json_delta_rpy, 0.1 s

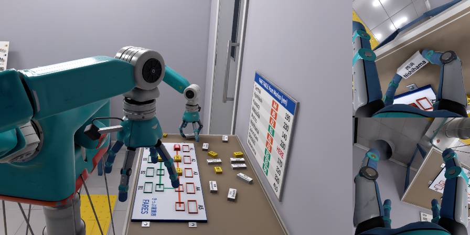R 368 -330 1118, 0 0 -100, 22 98 0, 126, tips 0 -73 123, 72 0 123, 0 72 123, -72 0 123. L 431 525 840, 1 0 -100, 91 41 1, 55, tips 0 34 123, 90 0 114, 0 -34 123, -92 0 112. Base. Camera 480 -838 1435, -8 93 -35, 99 10 3

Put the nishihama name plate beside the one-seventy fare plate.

{"left": {"position": {"x": -0.4, "y": -2.5, "z": 8.7}, "rotation": {"roll": 0.0, "pitch": 0.0, "yaw": -0.7}, "grip": 0.32}}
